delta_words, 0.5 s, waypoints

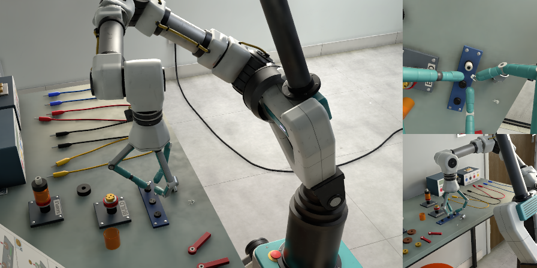R -105 758 845, 0 100 0, 99 0 10, 23, tips 0 -18 167, 15 9 167, -16 9 168. Camera 766, 0 57 82, 100 0 0

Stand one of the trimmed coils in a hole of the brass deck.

R down 20 tipaway 0 close 4t500501500i498499501m502499501
